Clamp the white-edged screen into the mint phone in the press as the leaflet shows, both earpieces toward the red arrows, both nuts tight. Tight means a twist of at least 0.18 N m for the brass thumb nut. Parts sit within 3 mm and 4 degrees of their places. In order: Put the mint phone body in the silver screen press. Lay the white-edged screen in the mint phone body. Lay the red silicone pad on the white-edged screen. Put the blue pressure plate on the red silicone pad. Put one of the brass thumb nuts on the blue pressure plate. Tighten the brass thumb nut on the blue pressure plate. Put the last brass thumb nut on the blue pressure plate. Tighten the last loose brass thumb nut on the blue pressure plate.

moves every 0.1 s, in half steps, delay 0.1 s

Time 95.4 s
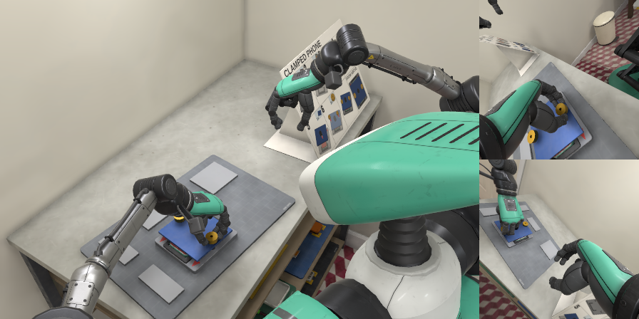C540 R524638444499600501404499529034t515522624i524571625m506572625r490541566l479539560e622628448 L479686402500600499417499444021t516470624i524435625m506434625r490459558l479459553e442631310

L500500500500610500500t499492498r499499499l500499499e518508597
L500500500500608500500
L500500500499608502500e533500596
L500500500499610502500e540488588
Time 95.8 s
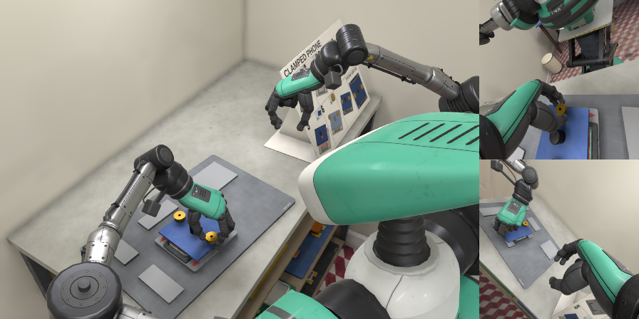C540 R523638444499600501404499529034t515522624i524571625m506572625r490541566l479539560e622628448 L479686402501600500402501521021t515470624i524435625m506434625r490458556l478458551e445633329

L500500500499610502500e542486578
L502500501501608503500e543478566
L502500501501608503500e545454551
L500500500501606503500t499492498i499503499r500499499e541450539
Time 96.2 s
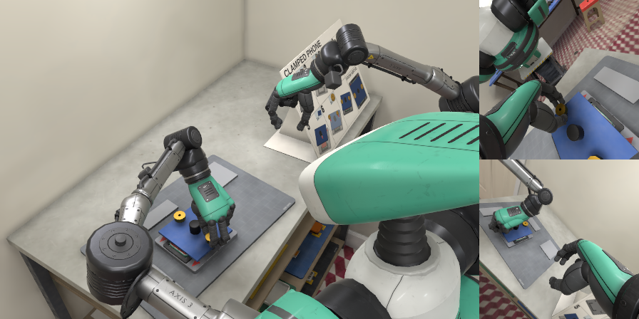C540 R524638444499600501404499529034t515522624i524571625m506572625r490541566l479539560e622628448 L479686402502600500448501585021t515471624i524435625m506434625r490458556l478458551e453631346

L500500500499584504500t499497499i500501499m500502499e533452522
L498500499499556504500t499500500i500499500m500499500r500501500e525462514
L498498499501530503500t500501500i500499500m500498500r500501500
Lt500502500i500498500m500498500
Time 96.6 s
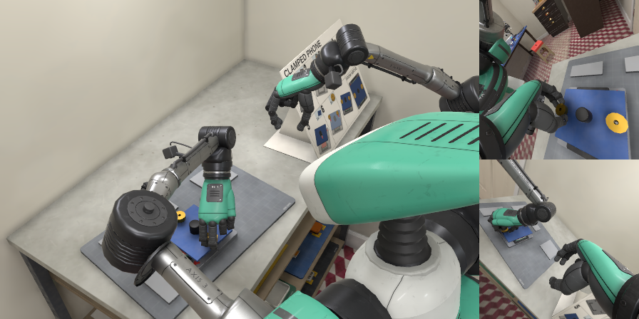C540 R524638444499600501404499529034t515522624i524571625m506572625r490541566l479539560e622628448 L479687402501600499507500600022t515472624i524435625m506434625r490458556l478458551e460621352

L498500499t500502500i500498500m500497500
Lt500503500i500497500m500497500
L500500500500498500500m500499500
L501498498500462500500t500502500i500498500r500501502l501502502
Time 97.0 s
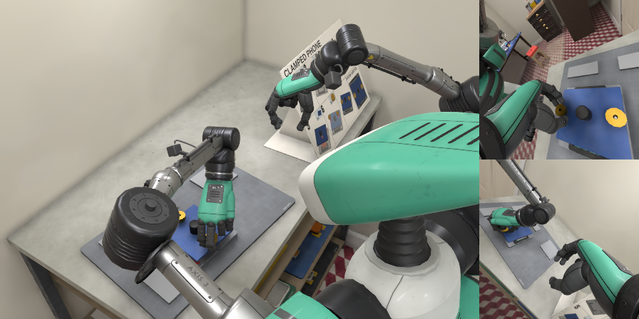C540 R523638444499600501404499529034t515522624i524571625m506572625r490541566l479539560e622628448 L479687402501600500512500599028t515474624i524432625m506431625r490459556l478458551e460620352

L499500497500418500500m500500501r500501506l500501502e482512484
L498500499500394500500t500501500r500501505l500502505e475508472
L498500499500388500500m500499500l500500504
L498498499500386500500r500499504l500501502e462502442
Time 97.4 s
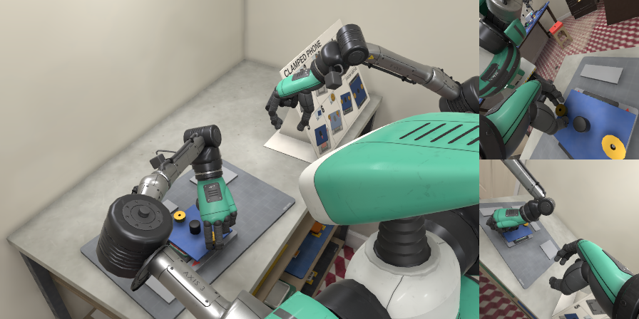C540 R524638444499600501404499529034t515522624i524571625m506572625r490541566l479539560e622628448 L479687402500600500463501593031t515476624i524430625m506430626r490460561l478460554e457622349

L499498497500386500500l500500502
L501496498503386499500
L501500498503386499500r500500502
L499498497501386498500l501500501
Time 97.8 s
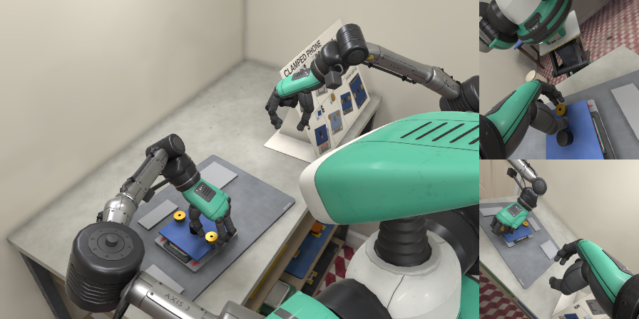C540 R524638444499600501404499529034t515522624i524571625m506572625r490541566l479539560e622628448 L479687402499600499406500534031t515476624i524430625m506430625r490459565l478460557e449623334

L499498497501386498500r500501501l501500501
L501498498503386499500
L503498499502386501500l500500501
L503498499503398499500l500501501
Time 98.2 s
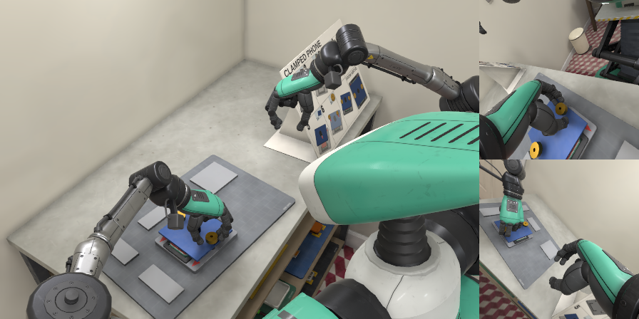C540 R523638444499600501404499529034t515522624i524571625m506572625r490541566l479539560e622628448 L479687401500600499412499452031t515476624i524430625m506430625r490460566l479460559e444622313

L503498499503412499500
L503498499503420499500t500498500i500501500m500502500e530434476
L503498499502428501500t500495500i500504500m500504500e536426492
L501498498501432503500m500504500e525454502
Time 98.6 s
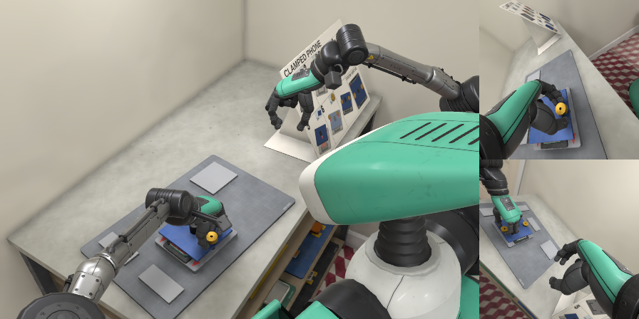C540 R523638444499600501404499529034t515522624i524571625m506572625r490541566l479539560e622628448 L480687401501600499463500407031t515476624i524430625m506430625r490460566l478461560e448612303

L501498498500434500500t500496500i499504500m500504500e507490507
L502498501502448501500t500499500i499500500m500501500e494508506
L500498500502472501500t500496499i499501500m500502499r500500499l501500499e492516505
L500500500500510500500t501492497i499504499m500504498r500500497l501500497e484532495
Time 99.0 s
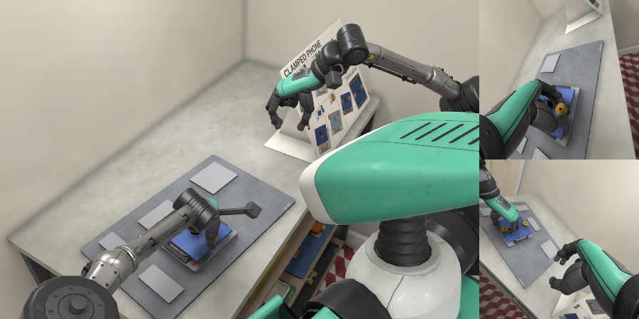C540 R524638444499600501404498529034t515522624i524571625m506572625r490541566l479539560e622628448 L480686401501600499507499400023t515472624i524433625m506433625r490460566l478461560e450608304

L502500501500548500500t501492498e473558483
L502498501500570500500m500503499r500500497l501500497e468580484
L500500500500578500500r500500497l501499497e470588495
Re500498500 L500500500501582498500e477580509
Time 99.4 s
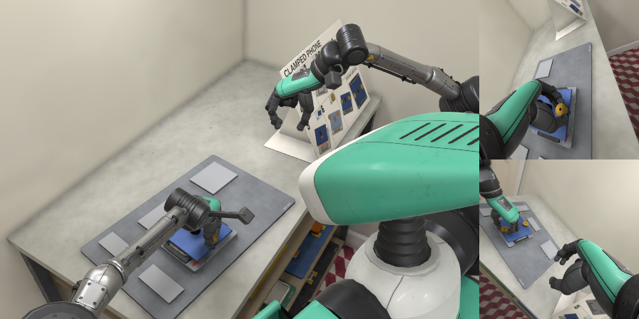C540 R523638444499600501404499529034t515522624i524571625m506572625r490541566l479539560e622628448 L480686401500600499481499402021t516471624i523434625m506434624r490460563l479461557e445619301

L498500499501586498500t500492498i500504499m500503499r500500497l500500498e485564526
L498500499500596500500t499491498m500504499r500500497l500500498
L500500500500604500500t499491498i500505499l500500498
L500500500500608500500r500499498l500499498e505514584
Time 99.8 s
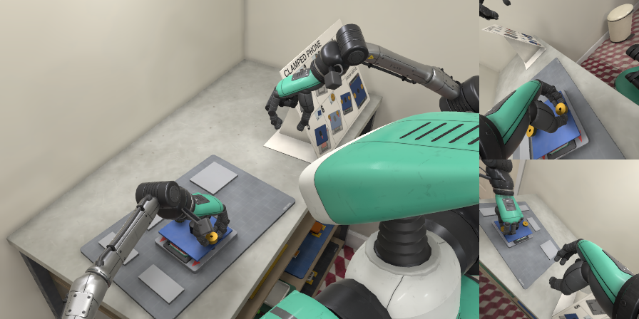C540 R524638444499600501404499529034t515522624i524571625m506572625r490541566l479539560e622628448 L479686401500600499426499433021t516470624i524434625m506434625r490460559l479461553e442633307

L500500500500610500500
L500500500500610500500
L500500500498608499500r499499499l500499499e528504597
L500500500499608502500e535486592
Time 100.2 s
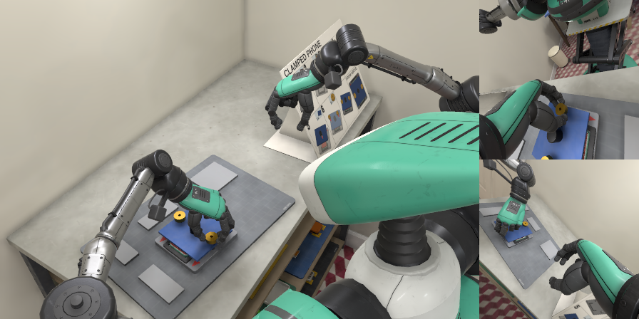C540 R524638444499600501404499529034t515522624i524571625m506572625r490541566l479539560e622628448 L479687402500600500400500507021t515470624i524435625m506434625r491459558l479460552e444636326

L500500500499608502500
L500500500499608502500r500498499l500499500e541482572
L500500500501608503500e546450561
L500500500501610503500e549428546
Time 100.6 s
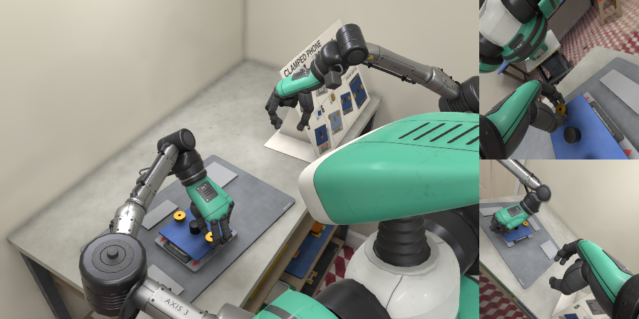C540 R523638444499600501404499529034t515522624i524571625m506572625r490541566l479539560e622628448 L479687402502600500436501577021t515470624i524435625m506435625r490458557l478459551e451634344

L499500497499602504500t500493498i499503499m500503499e540444533
L498500499499576504500t500498500i500501500m500501500e530456520
L498498499501538503500t499500500i500499500m500499500r500501500
L497500498501472503500t499501500i500499500m500498500e499492494
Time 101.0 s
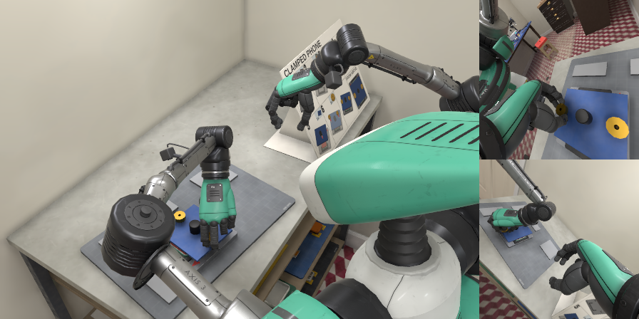C540 R524638444499600501404498529034t515522624i524571625m506572625r490541566l479539560e622628448 L479687402501600499502501600021t516471624i524435625m506435625r490457556l478458551e459622351

L497500498502414501500t500502500i500498500m500497500
L497500498502390501500t500502500i500497500m500497500e471508467
L497500498500386500500t501503500i500497500m500497500
L498498499500386500500m500499500r500501502l500501501
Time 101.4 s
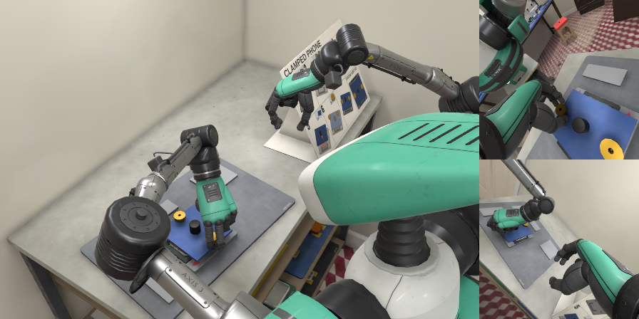C540 R523637444499600501404499529034t515522624i524571625m506572625r490541566l479539560e622628448 L479687402500600500448500585027t515474625i524432625m506431625r490458556l478458551e455623345

L499502497500386500500t500502500m500499500r500501504l501503503e457504424
L498500499502384501500l500501503
L498500499502384501500r500501506l501501505
L499498497503384499500
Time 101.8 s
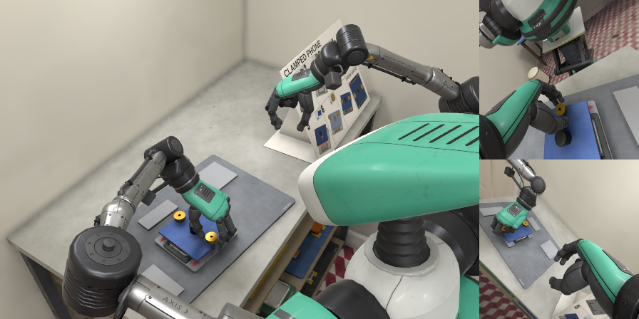C540 R524638444499600501404499529034t515522624i524571625m506572625r490541566l479539560e622629448 L479687402499600499404499528031t515476625i524430625m506430625r490459560l478460554e448623333

L501498496503386499500i500499500r500500504l500500503
L501498498503386499500r500500502l500500502
L503498499503388499500r500500502l500500502
L503496499503400499500
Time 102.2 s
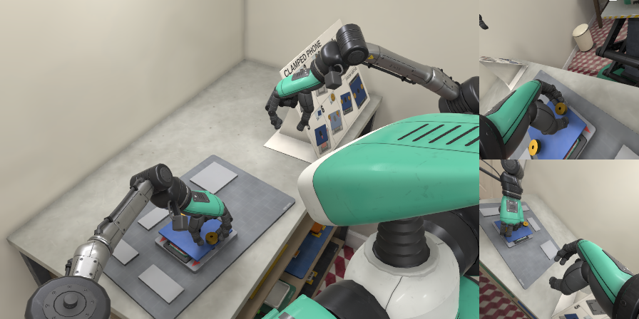C540 R524638444499600501404499529034t515522624i524571625m506572625r490541566l479539560e622629448 L479687402499600498421498439031t515476625i524430625m506430625r490460565l478460558e445620308

L504496501503414499500e521444461
L504496501504422501500t500495500i500504500m500503500l500501501
L504496501504430501500t500494500m500504500
L503500499502434501500i500505500m500504500e526456505
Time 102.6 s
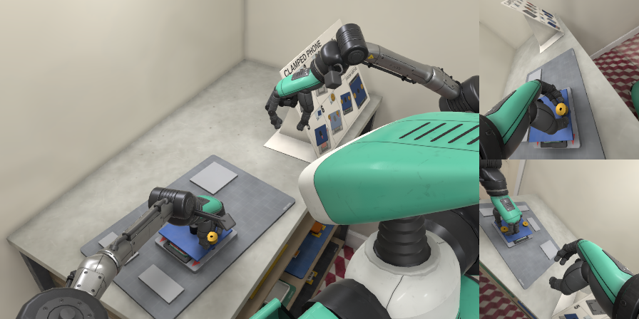C540 R523637444499600501404498529034t515522624i524571625m506572625r490541566l479539560e622628448 L480686402500600499466499406030t515475625i524430625m506430625r490460566l478461559e449611303

L503500499500436500500t500499500i500504500m500504500e508488510
L502500501500454500500t500497499i499501500m500501500l501500499e496506509
L502498501t501492498i499502499m500502499r500500498l501499498
L503500499500518500500t502487496i499503499m500503498r500500497l501500497e480536490
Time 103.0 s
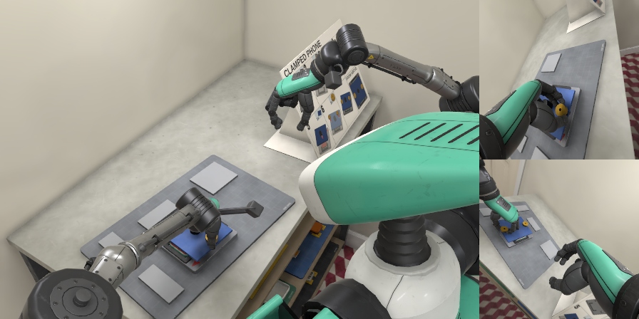C540 R524637444499600501404499529034t515522624i524571625m506572625r490541566l479539560e622628448 L480686402501600499509499400023t514473625i524435625m506434625r490460566l479461560e451606305

L502498501502552501500t502488497r500500497l501500497e467568478
L499498502501570498500t502488497i500504499m500505499r500500497l501500497e464584481
L499498502500578500500r500500497e468586494
L499500502500582500500m500504499r500500497l500500498e472588510
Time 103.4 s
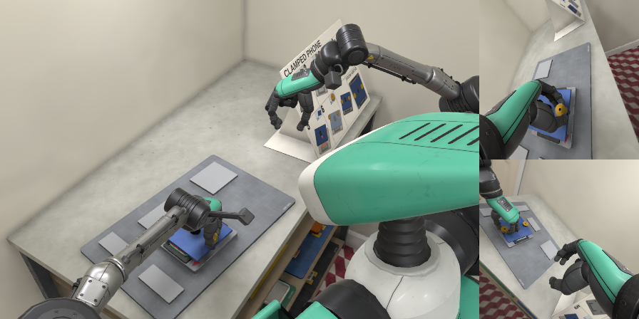C540 R523637444499600501404499529034t515522624i524571625m506572625r490541566l479539560e622628448 L480687401500600499479499402021t516471624i524435625m506434625r490460563l479461556e446618302

L497502501498586499500i499504499r500500497l500500498e481576528
L496502499499596497500
L497502501499606497500t499489497r500499497l500499498
L499502502499610497500e505518587
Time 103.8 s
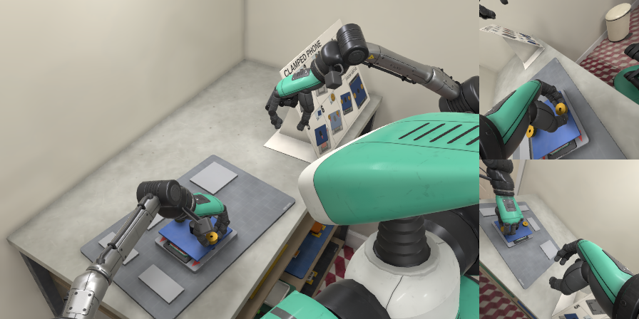C540 R524637444499600501404498529034t515522624i524571625m506572625r490541566l479539560e622628448 L479687402499600499425499434020t517470624i524434625m506434625r491460559l479461554e442633307

L499500502498610499500t498491497m500505498
L499500502498610499500r499499499l500499499
L499498502498610499500e530502601
L502498501498610499500e537486593
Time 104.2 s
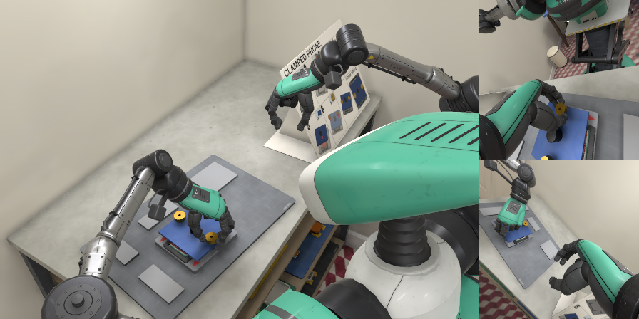C540 R524638444499600501404499529034t515522624i524571625m506572625r490541566l479539560e622628448 L479687402499600500400499509020t516469624i524434625m506433625r490459557l479460552e444637327

L502498501500608500500t499491498r500498499l500499499
L502498501499608502500e543480573
L503498499499610502500e548448562
L503498499499610502500e549430546
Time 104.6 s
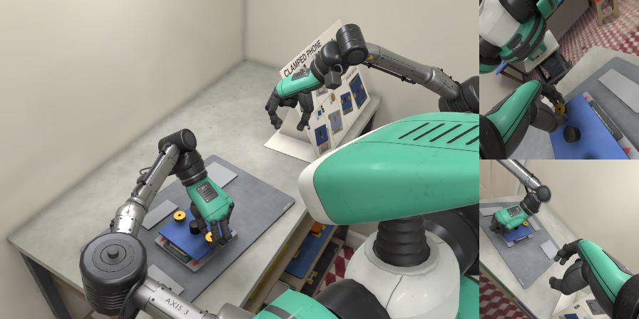C540 R523638444499600501404499529034t515522624i524571625m506572625r490541566l479539560e622628448 L479687402500600500437500578021t515470624i524435625m506434625r490457556l478458551e451634344

L501498498499598502500t499493498i500503499m500503499e538446530
L501498498500572500500t500498500i500501500m500501500e526458515
L499498497500544500500t500501500i500499500m500499500
L498498499499520502500i500498500m500498500
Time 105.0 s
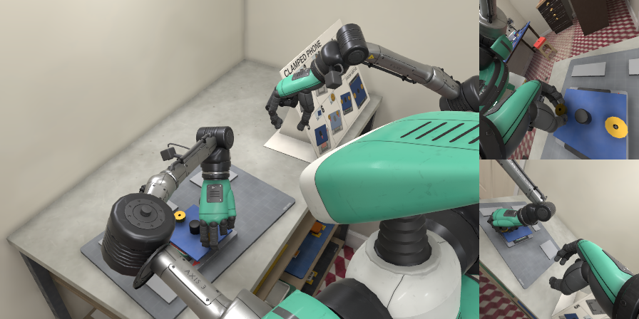C540 R524638444499600501404499529034t515522624i524571625m506572625r490541566l479539560e622628448 L479687402500600500502500600021t515471624i524435625m506434625r490457556l478458551e459622351

Lt500501499i500497500m500497500
L500500500500500500500t500501499i500496500m500497500
Lt500502500
L501498498500486500500m500499500e501494498
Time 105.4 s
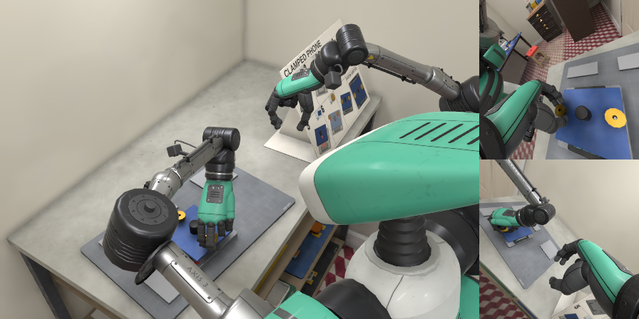C540 R524638444499600501404499529034t515522624i524571625m506572625r490541566l479539560e622628448 L479687402500600499512501599027t515473624i524432625m506431625r490457556l478458551e460621352

L501498498500444500500t500502500r500501502l500501501
L501500498501406498500t500502500r500503504l501503503e480510482
L500502500501390498500r500501505l500501504
L498500499500386500500r500501503l500501503e463506447
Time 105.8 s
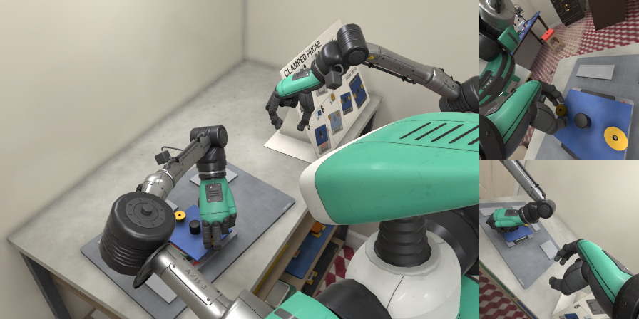C540 R524638444499600501404498529034t515522624i524571625m506572625r490541566l479539560e622628448 L479687402500600500474501597030t515476624i524430625m506430625r490458558l478459552e458622350

L499498497501386498500r500500502l500501505
L501498498501386498500i500499500m501499500r500500502
L501498498501386498500r500500502l501500504
L501498498501386498500r500500502l501500502
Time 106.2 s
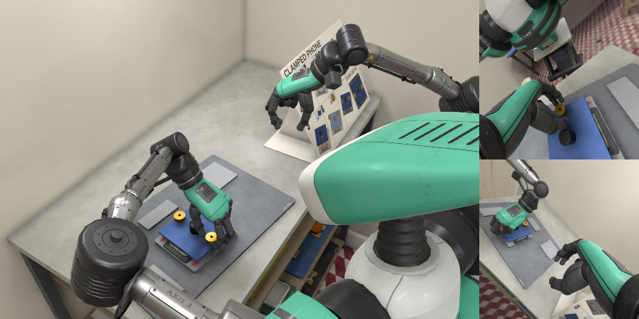C540 R524638444499600501404498529034t515522624i524571625m506572625r490541566l479539560e622628448 L479687402500600499411500545031t515476624i524430625m506430625r490459562l478461558e450624337

Re500502500 L501498498501386498500r500500502e474490397
L501498498502386501500r500500502
L501498498502386501500r500500502e491488404
L503498499503390499500
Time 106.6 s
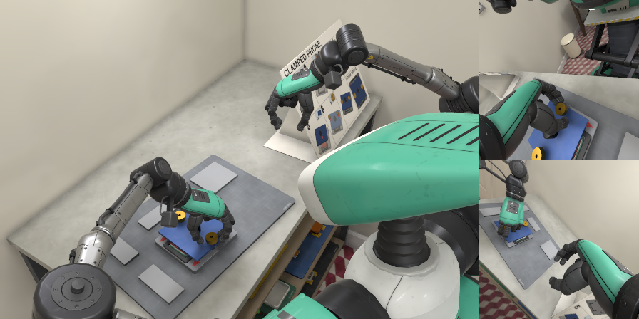C540 R523638444499600501404499529034t515522624i524571625m506572625r490541566l479539560e622628448 L479687402499600499407499464032t515476624i524429625m507429625r490459564l479461560e445622316

L503496499504404498500
L503496499503416499500e523444465
L503498499503424499500t500496500i500503500m500504500
L503498499502430501500t500495500i500504500e534432499
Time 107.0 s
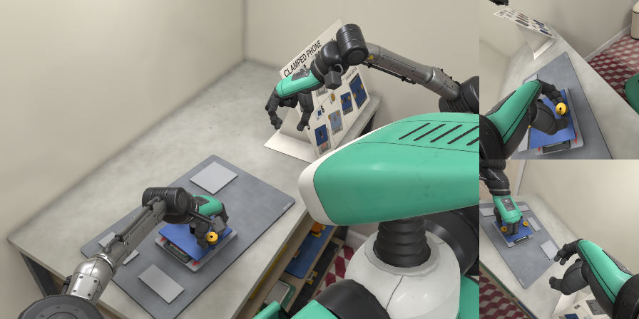C540 R523638444499600501404499529034t515522624i524571625m506572625r490541566l479539560e622628448 L480687401500600499461499408032t515476624i524429625m507429625r490459566l479461560e449611303

L501500498500434500500m500504500e524456506
L501500498500438500500t500496500i500504500m500504500e509484508
L500500500500456500500t500501500i500499500m499500500e497504508
Lt500497499i499501500m500502499e491514503
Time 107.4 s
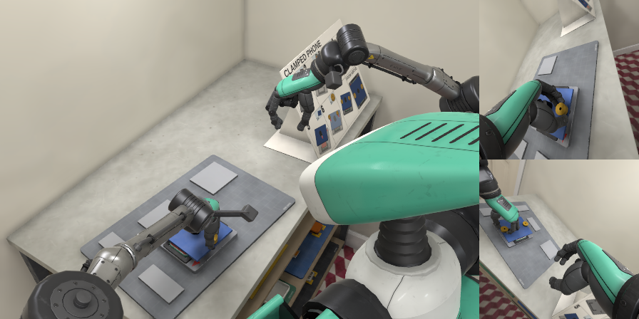C540 R524638444499600501404499529034t515522624i524571625m506572625r490541566l479539560e622628448 L480687401501600499502499400024t515472624i524433625m507433625r490459566l479461560e452605304

L500500500500520500500t501492498i499503499m500503499r500500497l500500498e479540489
L503498499500556500500t501489497i499505499m500504499l501500497e468568479
L502498501500572500500r500500497e465584484
L502500501500578500500i500505499m500505498r500500497l501499497e469586499
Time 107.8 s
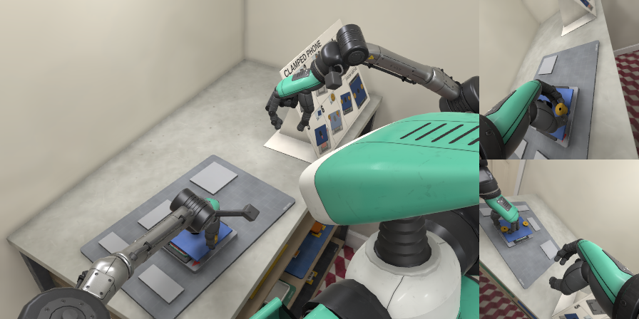C540 R524638444499600501404499529034t515522624i524571625m506572625r490541566l479539560e622628448 L480687401501600499491499400021t515470624i523434625m506434625r490459563l479461558e448614302

Re500498500 L500500500500582500500e475582512
L500500500501588498500t500490498r500500497l500500498e483570530
L498500499501598498500r500500497l500500498
L498500499500606500500
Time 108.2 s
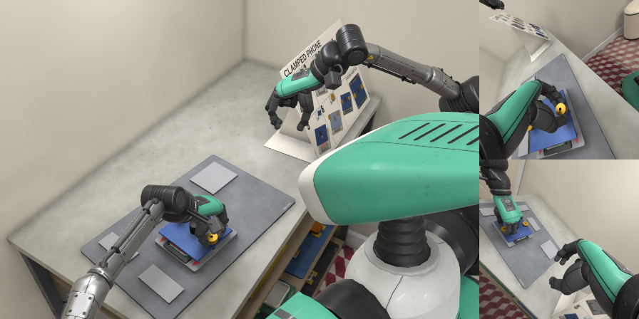C540 R523638444499600501404499529034t515522624i524571625m506572625r490541566l479539560e622628448 L480687402500600499437499423021t516470624i524435625m506435625r490459560l479461555e442631305

L500500500500608500500r500499497l500499498
L500500500500608500500e514510595
L500500500500608500500
L500500500500610500500r499499499l500499499e530496596
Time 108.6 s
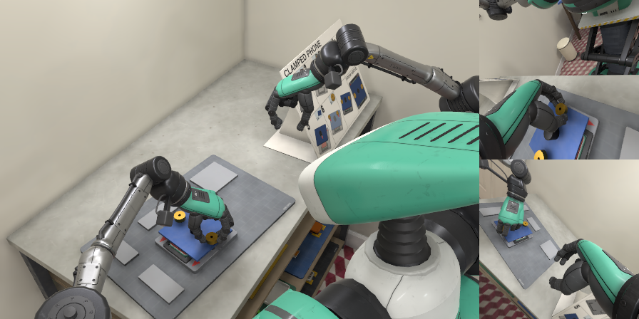C540 R523638444499600501404499529034t515522624i524571625m506572625r490541566l479539560e622628448 L479687402500600500400500501021t515470624i524434625m506434625r490459557l479460552e444636327

L500500500499610502500e536488591
L500500500499608502500
L500500500499608502500e541480569
L501498498499608502500e546448558
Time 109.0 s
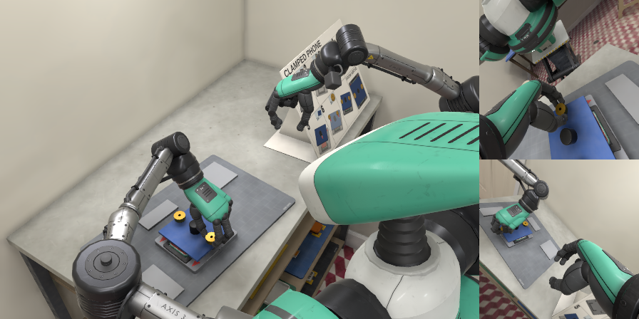C540 R524638444499600501404499529034t515522624i524571625m506572625r490541566l479539560e622628448 L479687402501600500425500566021t515470624i524434625m506434625r490458556l478459551e449635341

L501498498501608503500e547432545
L498498499501598503500t500494498i499502499m500503499e536448528
L498498499501570503500t500499500i500501500m500501500e523466515
L498500499499524502500t500501500i500499500m500499500e514474504
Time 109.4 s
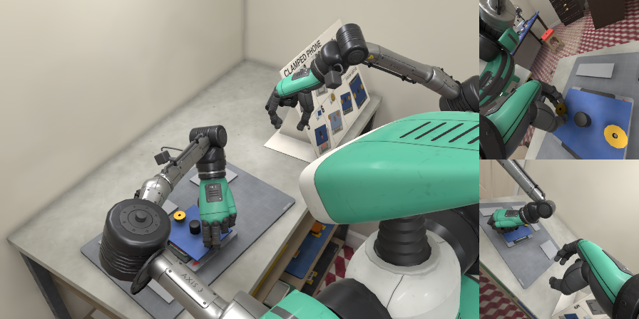C540 R524637444499600501404498529034t515522624i524571625m506572625r490541566l479539560e622628448 L479687402501600500493500600021t515470624i524434625m506434625r490458556l478459551e458624351

L498498499499458502500t500501500i500498500m500498500e502486497
L498500499500408500500t500501500i500497500m500497500
L497500498500388500500t500502500i500497500m500497500e468512465
L497500498500386500500m500497500
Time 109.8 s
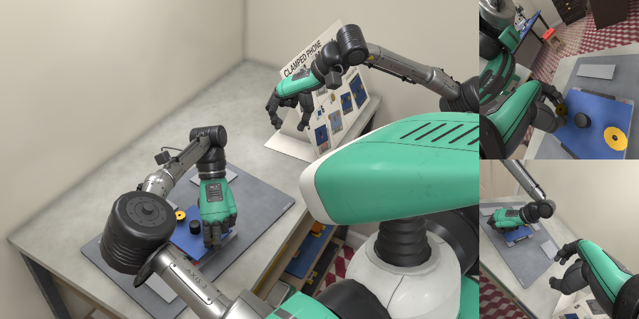C540 R524638444499600501404499529034t515522624i524571625m506572625r490541566l479539560e622628448 L479687402500600500473500596025t515473625i524432625m506432625r490458556l478459551e458622350

L499498497502384501500t500503500m500499500r500500503l500501502
L501498498503384499500t500503500r500501504l500502505e455502418
L501498498501386498500r501503505
L499498497501386498500r500501505
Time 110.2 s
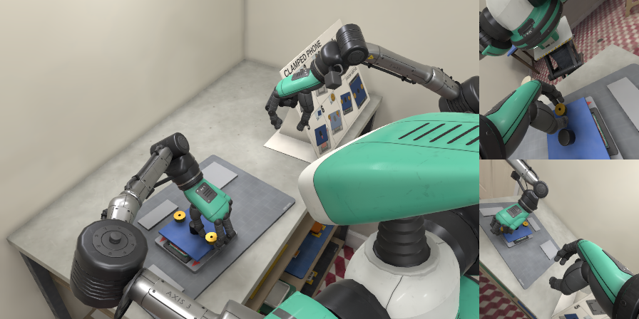C540 R524638444499600501404498529034t515522624i524571625m506572625r490541566l479539560e622628448 L479687402499600500410499544030t515475624i524430625m506430625r490458559l478460554e450624336

L499500497501384498500i500499500r500500504l501500502
L501498498503384499500r500499503
L503496499503384499500r500500502l501500502
L503496499503390499500r500500502
